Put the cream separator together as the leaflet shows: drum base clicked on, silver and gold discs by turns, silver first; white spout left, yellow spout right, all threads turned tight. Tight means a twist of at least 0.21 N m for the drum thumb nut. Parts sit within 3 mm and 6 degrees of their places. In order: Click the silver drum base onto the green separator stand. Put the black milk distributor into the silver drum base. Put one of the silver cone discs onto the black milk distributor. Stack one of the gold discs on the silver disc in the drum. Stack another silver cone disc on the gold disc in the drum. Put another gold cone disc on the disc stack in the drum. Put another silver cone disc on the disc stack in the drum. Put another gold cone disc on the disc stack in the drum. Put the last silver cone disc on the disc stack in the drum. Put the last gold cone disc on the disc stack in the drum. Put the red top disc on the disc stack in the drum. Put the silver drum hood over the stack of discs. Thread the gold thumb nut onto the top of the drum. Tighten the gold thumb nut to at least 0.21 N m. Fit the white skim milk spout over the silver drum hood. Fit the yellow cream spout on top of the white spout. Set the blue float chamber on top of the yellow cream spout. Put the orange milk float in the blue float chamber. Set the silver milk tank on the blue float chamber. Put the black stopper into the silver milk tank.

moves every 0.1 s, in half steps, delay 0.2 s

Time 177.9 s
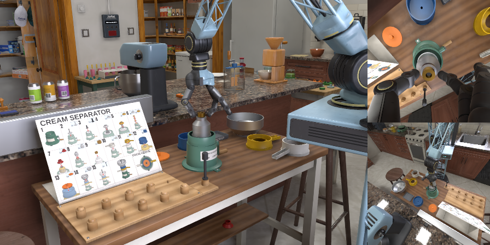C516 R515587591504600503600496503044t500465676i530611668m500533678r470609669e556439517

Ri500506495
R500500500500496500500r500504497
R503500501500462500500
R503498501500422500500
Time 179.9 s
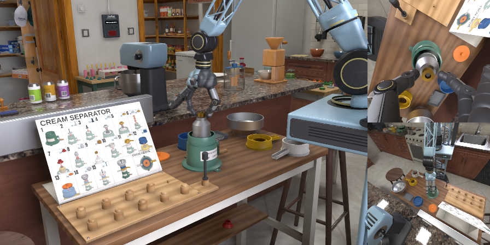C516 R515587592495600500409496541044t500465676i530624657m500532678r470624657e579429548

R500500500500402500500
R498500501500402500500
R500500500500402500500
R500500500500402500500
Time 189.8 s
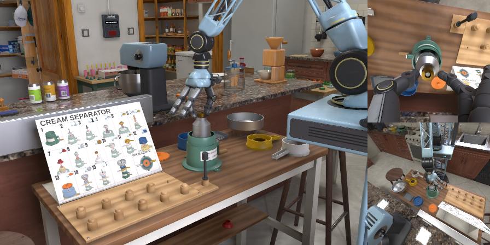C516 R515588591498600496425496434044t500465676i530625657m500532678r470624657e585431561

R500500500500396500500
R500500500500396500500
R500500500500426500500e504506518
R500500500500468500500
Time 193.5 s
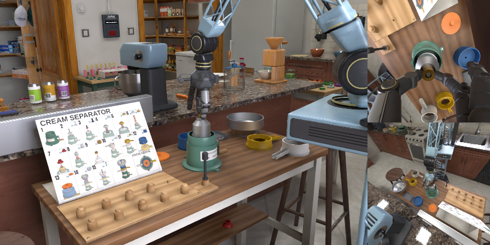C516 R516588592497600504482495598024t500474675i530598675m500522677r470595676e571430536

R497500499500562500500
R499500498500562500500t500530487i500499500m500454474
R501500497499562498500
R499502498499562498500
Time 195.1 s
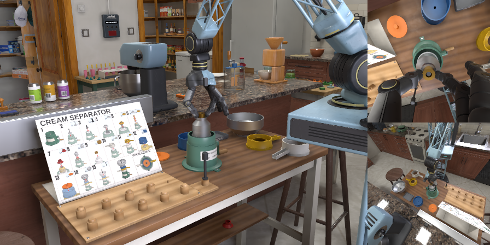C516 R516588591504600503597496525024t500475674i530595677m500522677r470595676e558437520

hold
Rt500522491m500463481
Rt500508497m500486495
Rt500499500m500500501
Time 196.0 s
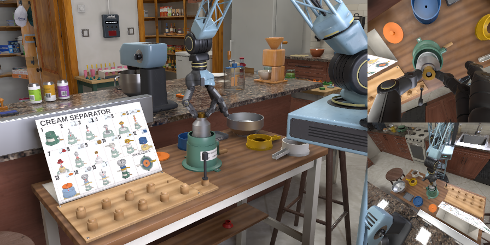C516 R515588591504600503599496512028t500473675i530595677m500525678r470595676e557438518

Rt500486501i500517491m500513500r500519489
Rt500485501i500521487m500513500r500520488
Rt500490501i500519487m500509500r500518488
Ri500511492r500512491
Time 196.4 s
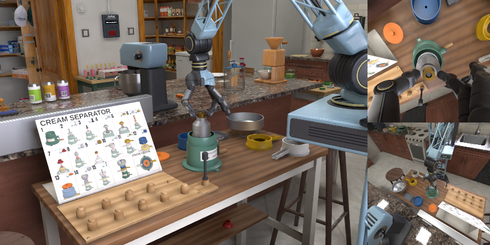C516 R515588591504600503599496512046t500464675i530607671m500534678r470608670e557438518

Ri500508493r500508494
Ri500504496r500503497
Ri500504496r500503497
Ri500503497
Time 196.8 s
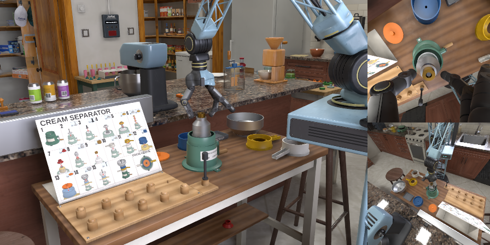C516 R515588591504600503599496512059t500458676i530621661m500540678r470622659e557438518

Ri500503497
Ri500503497
R500496500i500503497
R503478501i500503497
R510460503500496500500i500503497e525482487
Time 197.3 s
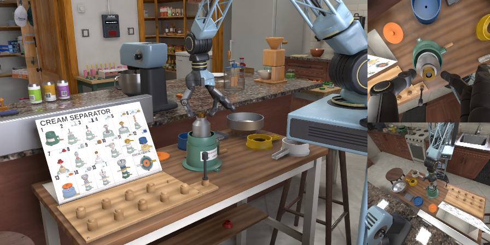C516 R515588591504600503599496512059t500457676i530618663m500540678r470624657e557438518

R538458510500474500500i500504497
R570472517500448500500
R595498527500434500500
R599522528500430500500i500505496
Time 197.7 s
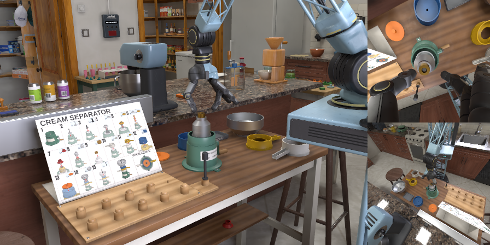C516 R518582592504600503598496520059t500457676i530616664m500540678r470624657e562435517

R592534524500432500500i500505496
R587534524500436500500i500504496
R583530523499442498500
R578528521499446498500i500503497
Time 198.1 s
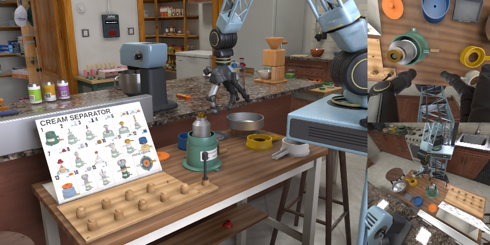C516 R540585598501600504572497569059t500457676i530623659m500540678r470624657e575428529

R571530519500448500500i500503497
R569528520500452500500
R566526519500454500500
R564524517500456500500e521502539
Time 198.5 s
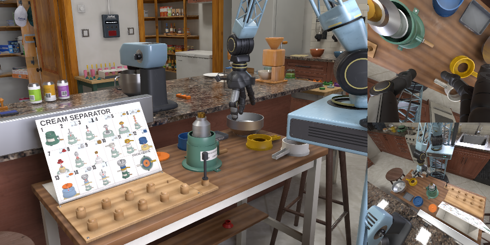C516 R556592602500600503539497592059t500457676i530621660m500540678r470624657e582426540

R563524516501456497500i500503497e521502539
R561522516501458497500e526502544
R559524517500458500500e530504549
R559524517500458500500i500503497e533506550
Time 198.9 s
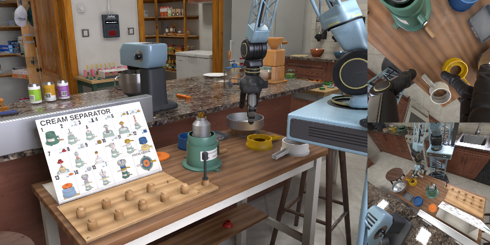C516 R569597605499600503507497600059t500457676i530620661m500540678r470624657e587426550

R559524515499458498500
R559522515499460498500i500503497
R559522517500460500500i500503497
R562524518500456500500i500503497e534510547
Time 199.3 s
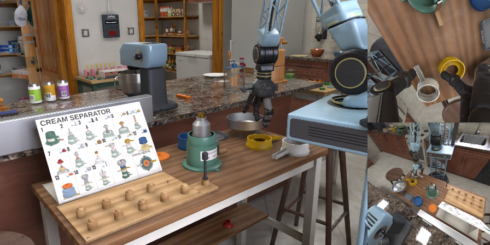C516 R582602609499600502476498597059t500457676i530619662m500540678r470624657e594427560

R568526518500452500500i500503497e528514547
R571528519501450497500e530516549
R575530520501448497500i500505496e540518552
R578530521499446498500e545520554
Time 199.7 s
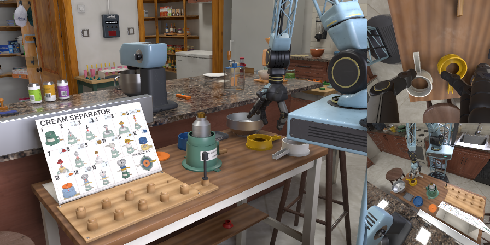C516 R595608613498600501445498584059t500457676i530616664m500540678r470624657e602429571

R578530521499444498500e547522553
R576530522502444499500i500505496e549522553
R575532520502446499500i500505496e550524550
R561532516501458497500
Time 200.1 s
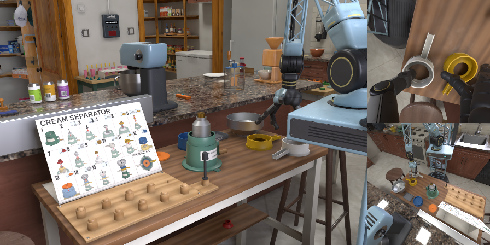C516 R609613616498600500420498559059t500457676i530620661m500540678r470624657e611433582

R539530509499474498500
R517516505500488500500i500502498
hold
hold
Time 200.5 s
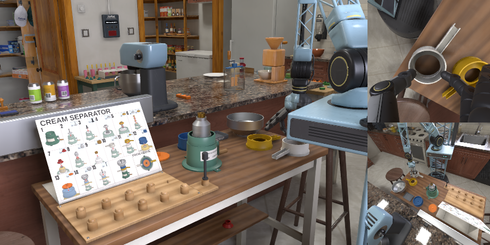C516 R622620620499600500405499532059t500457676i530623659m500540678r470624657e620438592

R500500500
hold
Rt500494502i500499501m500507502r500496503
Rt500478505i500490508m500518504r500486511
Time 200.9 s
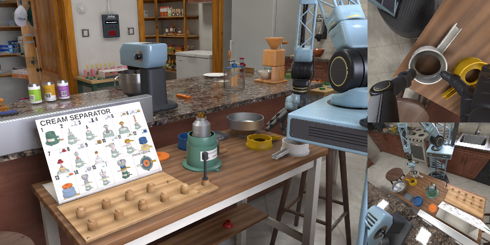C516 R622621620498600500405498531059t500457676i530623659m500540678r470624657e622439593

Rt500463503i500477515m500536503r500475517
Rt500459499i500477515m500537500r500471517
Rt500471497i500477512m500532496
Rm500518496
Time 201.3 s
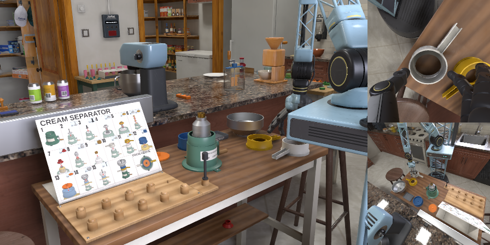C516 R622621620498600500405498531095t500440680i530613666m500558682r470612666e622439593

Rt500489496r500496502
Rt500494498
R500502500t500497498i500498500m500499499r500497500
R500512500t500503499i500495500m500495500r500494500
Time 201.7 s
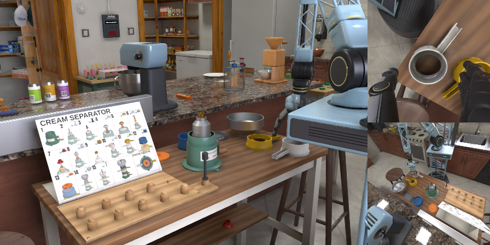C516 R622621620498600500405498531152t500410677i530591678m500590678r470591678e622439593

R500526500t500508500i500492500m500492500r500491500
R499538498t500504500i500495500m500495500r500495500
R499542498t500504500i500496500m500496500r500495500
R500536500t500503500i500496500m500497500
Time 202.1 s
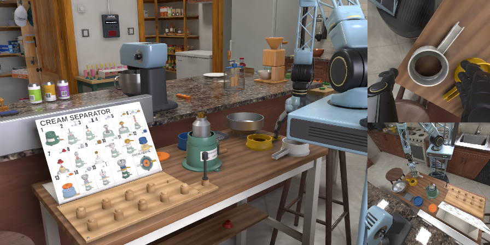C516 R623624620498600500405498531146t500414676i530584678m500583678r470583678e623441596

R500526500502500499500
R499514498t500501500i500501500m500499500r500499500
Rt500511502i500495501m500494501r500493501
Rt500501500i500500499m500500499r500500499
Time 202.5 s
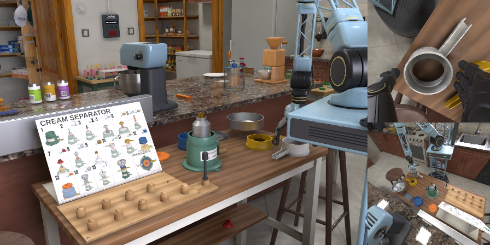C516 R622631620499600501405499531139t500417676i530579679m500579678r470580678e624447603

Rt500505501i500497500m500497500r500497500
Rt500497498i500501499m500501499r500500499
Rt500501499i500497500m500497500r500496500
Rt500504499i500494500m500494500r500493500
Rt500508499i500491500m500491500r500490500
Rt500510499i500490500m500489500r500489500
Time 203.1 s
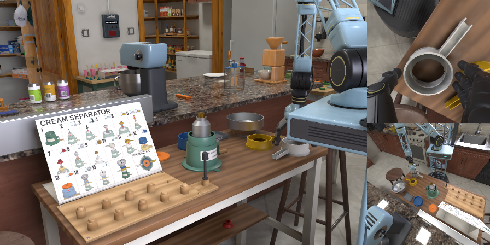C516 R622631620499600501405499531132t500421676i530577678m500576678r470575678e625447603

Rt500509500i500489500m500489500r500489500
Rt500507500i500489500m500495500r500495500
Rt500496500i500495500m500501500r500495500
Rt500494500i500496500
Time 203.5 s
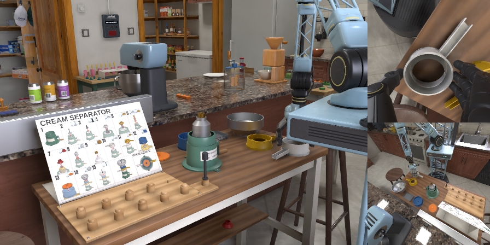C516 R622631620499600501405498531114t500429676i530568678m500567678r470565678e625447603

Rt500504501m500495500r500496500
Rt500517501i500492500m500489500r500491500
Rt500526500i500489500m500484500r500488500
R500498500r500488500
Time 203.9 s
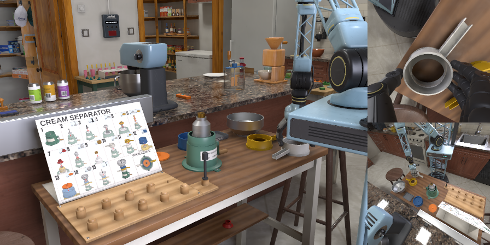C516 R622631620499600501405499531113t500429676i530559678m500565678r470558678e624447603

R498480501t500523500i500488500m500483500r500487500
R493460498
R469448490
R438446482i500489500
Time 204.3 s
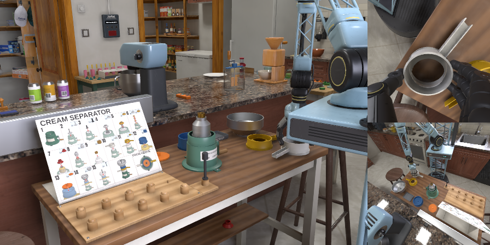C516 R622630620499600501405499531109t500432676i530558678m500564678r470557678e624446602

R416444479e429458428
R411444477t500522500i500490500m500485501r500489500e441460424
R415444476e456462426
R415446477498500501500t500520500i500491500m500486500e466466429
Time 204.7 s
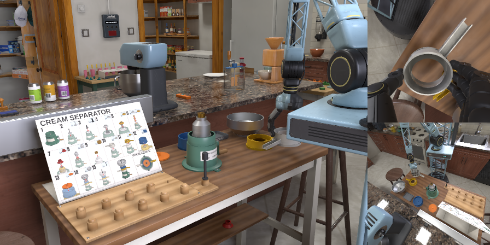C516 R609617616499600501405498531109t500431676i530557678m500563678r470556678e614437589

R415446477e468468429
R415446477e469472426
R413444478r500490500
R413444476
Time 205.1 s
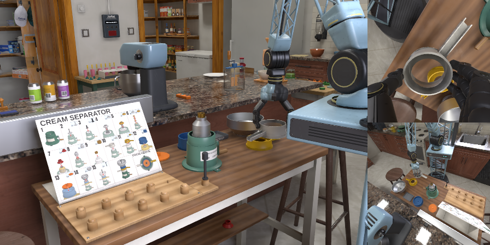C516 R591606611499600501405499531109t500431676i530557678m500563678r470556678e605429573

R411444477498502501500t500519501i500492500m500487501r500491500
R411444477
R412444479
R413444476m500487500
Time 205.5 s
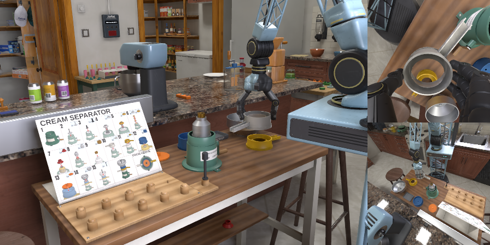C516 R573594606499600501405499532109t500431676i530557678m500563678r470556678e600424558

R413444476
R413444476t500520501m500486500r500490500
R411446477
R408450476
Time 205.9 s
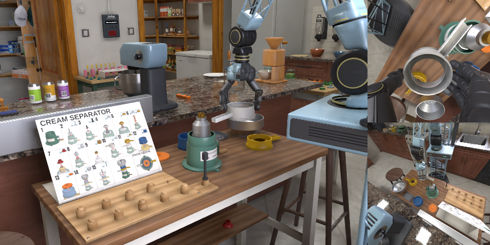C516 R554582601499600501405499532109t500431676i530557678m500563678r470556678e599421547

R406460475
R401474474500502500500
R401488474
R403498473
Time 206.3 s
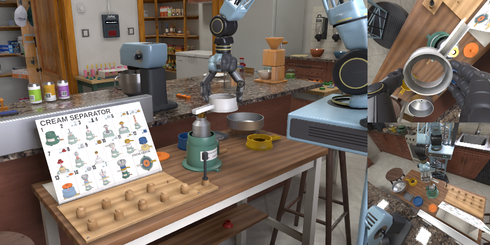C516 R535573596500600501405499532109t500431676i530557678m500563678r470556678e597421542

R425508480499500503500
R453514487
R479512495
R493504498
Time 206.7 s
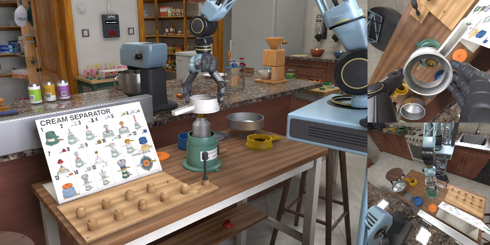C516 R517573592500600501406500533109t500431676i530557678m500563678r470556678e587424542

hold
hold
hold
hold
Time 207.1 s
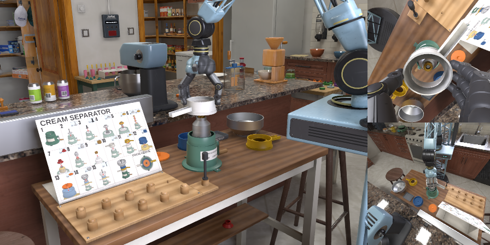C516 R515574591499600501406499533109t500431676i530557678m500563678r470556678e584425543

hold
R501512504501500502500
R502530506503500503500
R501552504
R500566500
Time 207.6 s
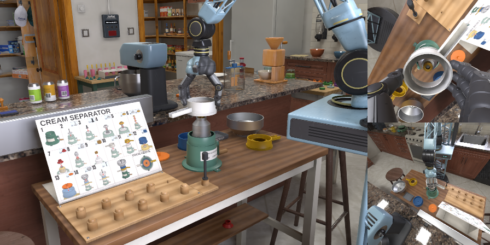C516 R515576592498600501406498533109t500431676i530557678m500563678r470556678e584425543

R500572500
R501570502
R503556501
R502542499
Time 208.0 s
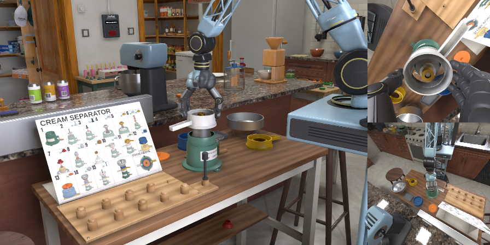C516 R515588592498600502406498533109t500431676i530557678m500563678r470556678e577430547

R502530499
R500526500
R500514500
hold
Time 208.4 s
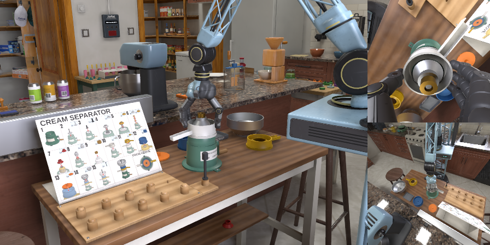C516 R515599592498600502406497533109t500431676i530557678m500563678r470556678e571434551

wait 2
R502504499t500510501i500496500m500493500r500495500
Rt500501500i500500501m500500501r500500501
Rt500499500i500501500m500501500r500501500
hold
Rt500499500i500501500m500501500r500501500
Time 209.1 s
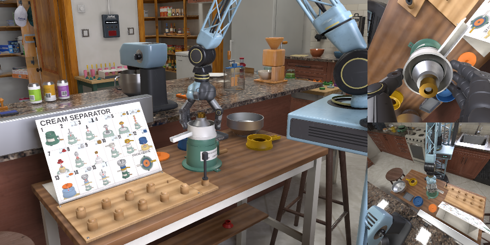C516 R515600592498600502406498533111t500430676i530558679m500565678r470557678e570435552

Rt500499500i500501500r500501500
Rt500495500i500505500m500504500r500505500
Rt500494500i500512500m500508500r500513500
Rt500493500i500513500m500510500r500515500
Rt500493500i500513500m500511500r500514500
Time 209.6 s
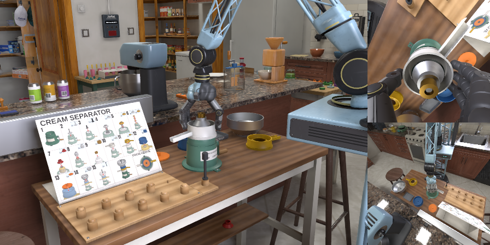C516 R515600592498600502406497533115t500428676i530560679m500567678r470559678e570435552

Rt500492500i500510499m500510500r500510499
Rt500495500m500506499
Rt500498500m500501499
Ri500502500m500498500
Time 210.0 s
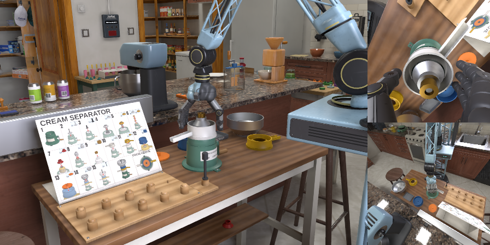C516 R515600592498600502406497533137t500420676i530576679m500580678r470576678e570435552

Rr500501500
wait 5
R500488500
R500470500
R511452507500498500500
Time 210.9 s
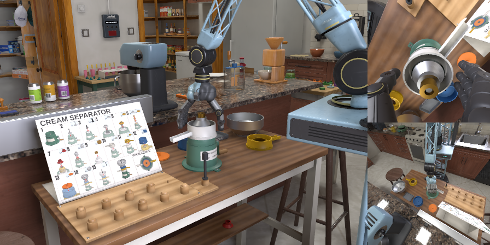C516 R515600592498600502406497533139t500418676i530580678m500580678r470580678e570435552

R531442521500496500500
R553444536499494498500e555470493
R571454549499490498500e556474501
R577476555499488498500
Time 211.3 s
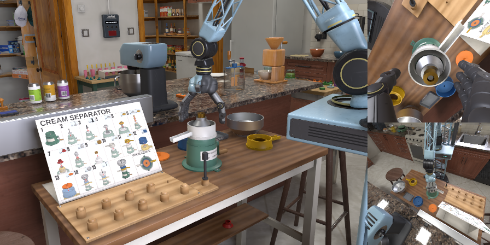C516 R517593593497600502405497532139t500418676i530580678m500580678r470580678e577431550

R582500557499488498500
R582524557499490498500
R579538554500490500500
R578548552500490500500
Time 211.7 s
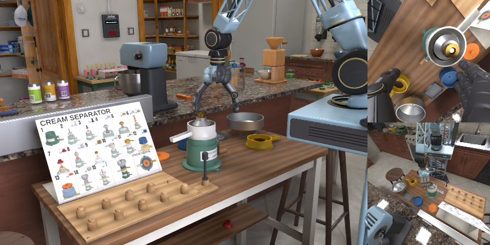C516 R531585603498600501403498525139t500418676i530580678m500580678r470580678e587427552

R576552551500490500500
R573554550499490498500
R571556551501490497500
R571556551502490499500
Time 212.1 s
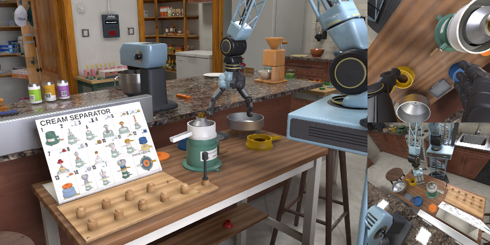C516 R550595616498600500401498516139t500418676i530580678m500580678r470580678e591430564

R573556548502492499500
R573556550500492500500
R573556548500490500500
R570554547500490500500
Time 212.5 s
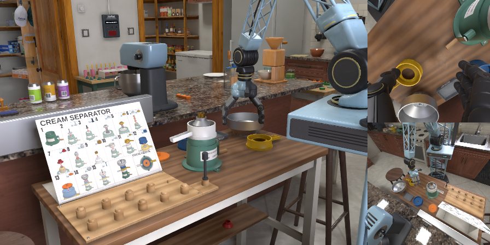C516 R565607626498600500400498509139t500418676i530580678m500580678r470580678e594436578

R568552546502490499500
R557544539502492499500
R542532529502496499500
R527518516502498499500
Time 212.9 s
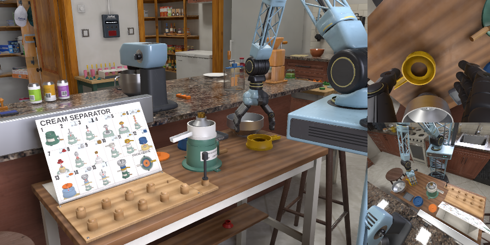C516 R578617635498600499400498503139t500418676i530580678m500580678r470580678e601444594

R511508507
R503502501500500500500
hold
hold
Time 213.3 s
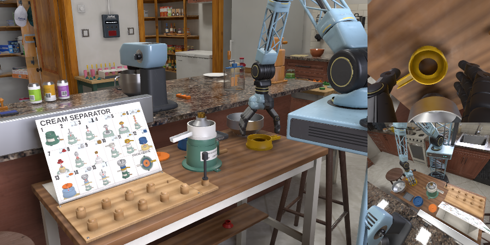C516 R586624640498600500400499499139t500418676i530580678m500580678r470580678e604447599

hold
R499514498
R499530498
R500540500
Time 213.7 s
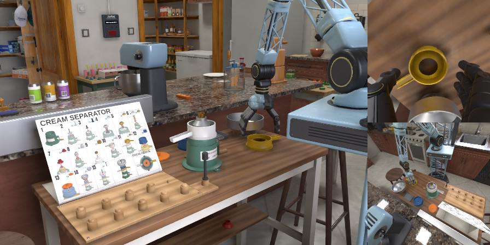C516 R586624640498600500400498499139t500418676i530580678m500580678r470580678e604447599

R500540500
R500536500
R500528500
R499514498
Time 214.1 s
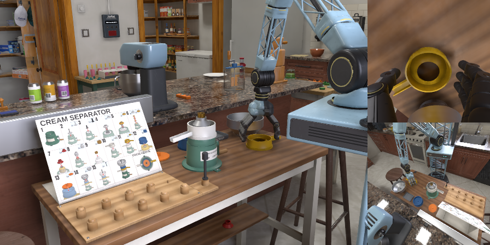C516 R586632640499600500400499499139t500418676i530580678m500580678r470580678e602453604

hold
hold
hold
Rt500502500i500498500m500498500r500497500
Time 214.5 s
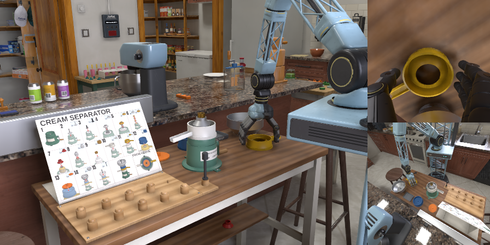C516 R586635640499600500400499499139t500418676i530580678m500580678r470580678e601455606

Rt500506500i500495500m500495500r500494500
Rt500509500i500492500m500492500r500491500
Rt500511500i500490500m500490500r500490500
Ri500489500m500489500r500489500
Rt500507500i500489500m500489500r500489500
Rt500506500i500490500m500490500r500494500
